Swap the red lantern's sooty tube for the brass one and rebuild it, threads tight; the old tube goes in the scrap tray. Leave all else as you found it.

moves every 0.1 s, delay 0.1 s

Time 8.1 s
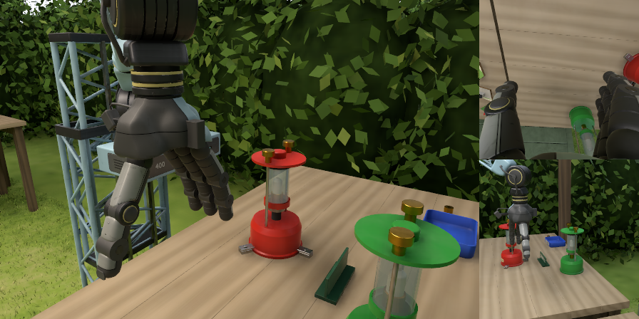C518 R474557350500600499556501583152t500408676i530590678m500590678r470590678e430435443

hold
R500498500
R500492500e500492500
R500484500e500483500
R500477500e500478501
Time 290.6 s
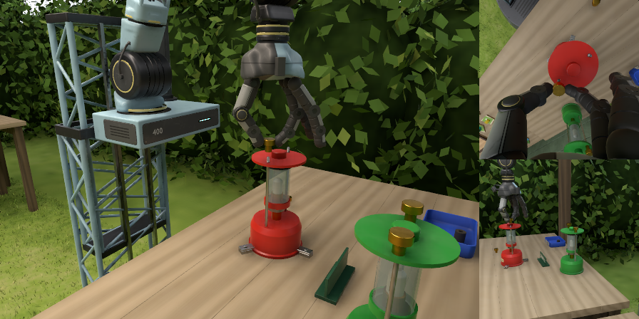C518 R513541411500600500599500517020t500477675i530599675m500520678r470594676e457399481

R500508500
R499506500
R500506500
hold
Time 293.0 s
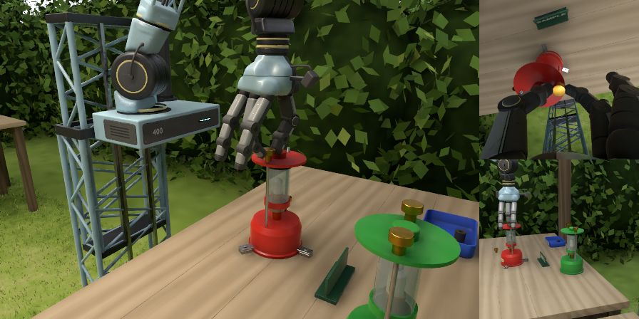C518 R513546410500600500417500444018t500478675i530595676m500519677r470595676e475404491

R499500501500547500500
R500500501500547500500e519508514
R500500501500547500500t500520492m500470487
R500500501500548501500t500506498m500491497
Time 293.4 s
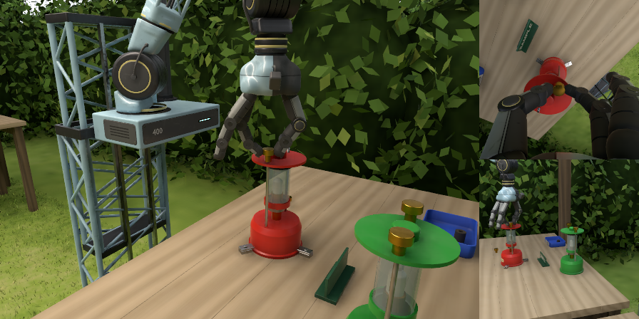C518 R513546410500600500401500513018t500478675i530595676m500519677r470595676e482406497

R500500501500546500500t500499500m500499500
R500501501500528500500m500501500
R500501500500509500500t500499500
hold
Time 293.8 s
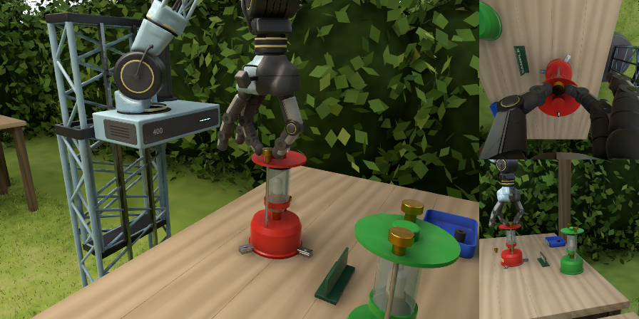C518 R513546411501600500421500561022t500475676i530595676m500521678r470595676e489410502

R500500500t500497500m500502500
Rt500494500i500511494m500506500r500511494
Rt500493500i500519490m500508500r500517491
Rt500497500i500523486m500505500r500517490
R500499500500497500500i500515489r500516489
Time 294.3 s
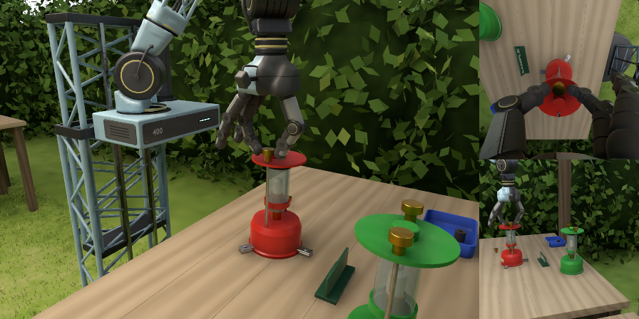C518 R513546411501600500421500562030t500472676i530601673m500525678r470601674e490410502

R500497500500479500500r500513490
R499494500500460500500i500505496r500510492
R499495499500453500500i500504497
R500498499500453500500
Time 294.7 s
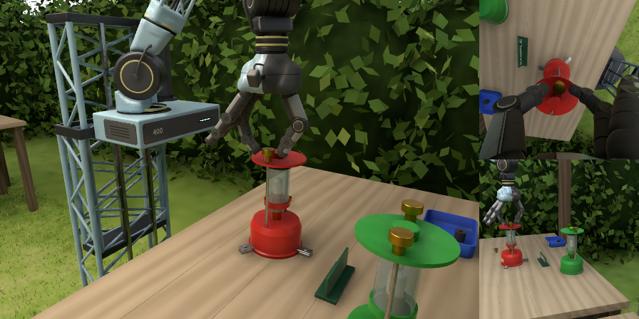C518 R513545411500600500410500543036t500469676i530616664m500529678r470620661e485407500

R501500500500453500500i500505496r500501499
R500499500501453499500i500505495r500501499
R499499499501453499500
R500500499500454500500i500504496
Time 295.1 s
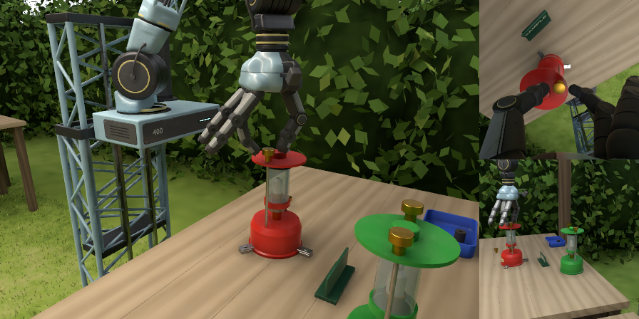C518 R513544411500600501407500463036t500469676i530621660m500529678r470624657e476404494

R501500500500455500500
R501500501500455499500
R500500500500455499500
R499500500500456500500
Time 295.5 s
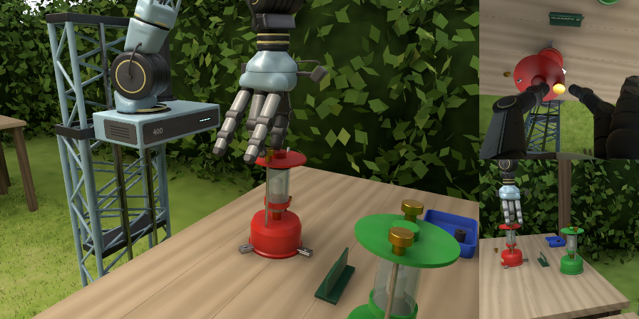C518 R513544410500600500453500412036t500469676i530621660m500529678r470625657e470402489

R500500500500456500500
R500500500501456500500
R500500500501456500500e494499495
R500500500500457499500
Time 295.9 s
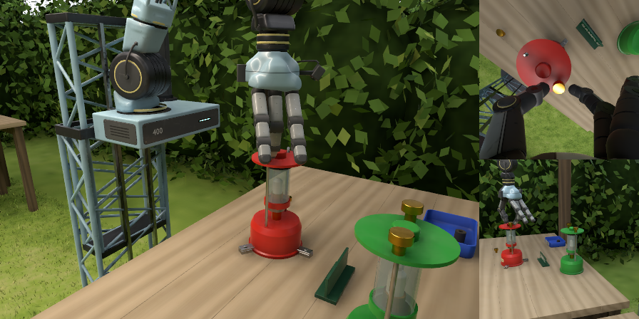C518 R513544410499600500511500401036t500469676i530621660m500529678r470625657e466401486

R500500501500457499500
R500499501500457500500
R500501500500457500500
R500502500501457500500
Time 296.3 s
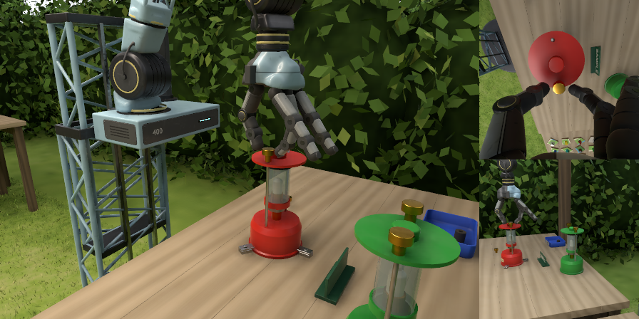C518 R513544411500600500570500429036t500469676i530621660m500529678r470625657e463401483

R499503500501457500500t500503500i500504497m500497500
R499503500500457499500t500505500m500495500
R500503501500460499500m500495500
R500502500500476500500t500505500m500495500
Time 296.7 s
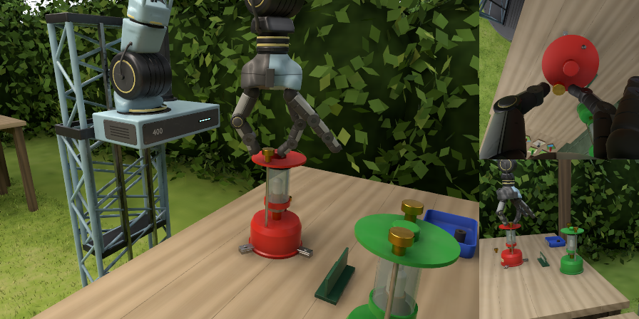C518 R513545411500600500600500496031t500472676i530623658m500526678r470625657e461400480

R500501499500492500500t500505500m500495500
R500500500m500495500
Rt500499500m500499500
Rt500510497i500497502m500484494r500497503
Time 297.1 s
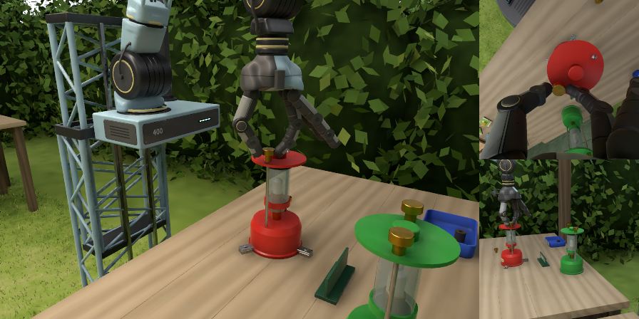C518 R513546411500600499598500518023t500476676i530625657m500522679r470625657e460400479

Rt500521492i500494505m500469485r500493506
Rt500529486i500493506m500459476r500493506
R500500500i500492506m500460477r500492506
Rt500528487i500492506m500459477r500492506
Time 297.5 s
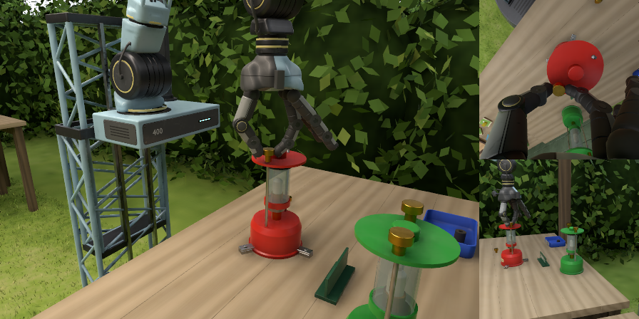C518 R513546411500600499598500517019t500477676i530620660m500520678r470620661e460400479

Ri500492506r500492506
Ri500492505r500492505
Ri500492505r500492505
R500500500500510500500i500492505r500493504
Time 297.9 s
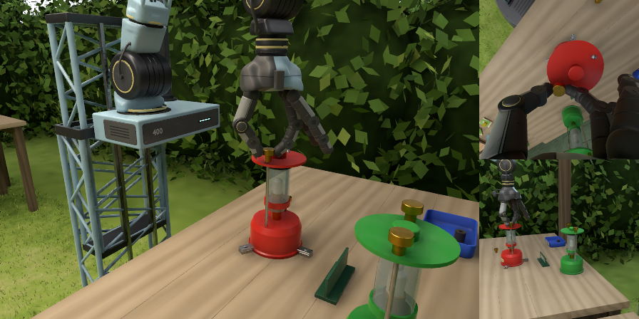C518 R513546411500600500599500517018t500478675i530610669m500519677r470610669e460400479

R501500500500527501500i500492505r500493504
R501500500500539501500e510501507
R500500500500543500500r500495502
R500500500500544500500
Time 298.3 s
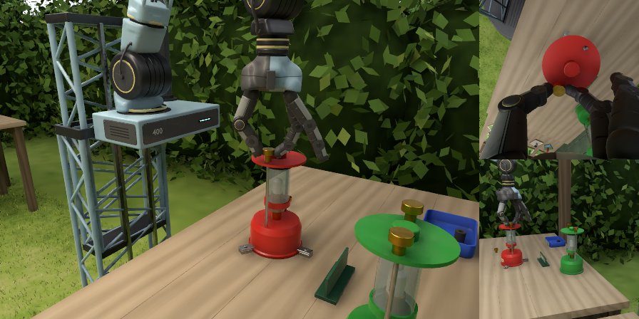C518 R513546411500600500598500482018t500478675i530600674m500519677r470601674e462401481

R500500500500544501500r500496501
R500500500500543501500r500496502
R500500500500543501500
R500500500500544500500
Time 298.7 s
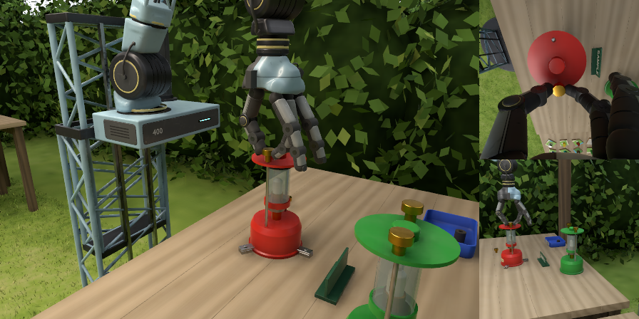C518 R513546411500600500566500425018t500478675i530599675m500520677r470596675e465401483

R500500500500545500500
R500500500500545501500
R500500500500545501500e513503509
R499500500500545500500
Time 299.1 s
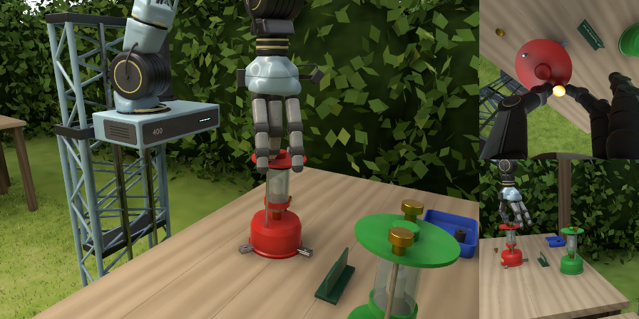C518 R513546410500600500504500400018t500478675i530599675m500519677r470594677e469402486

R499500500500545500500
R499500500500545501500
R499500500500545501500
R499500501500545500500
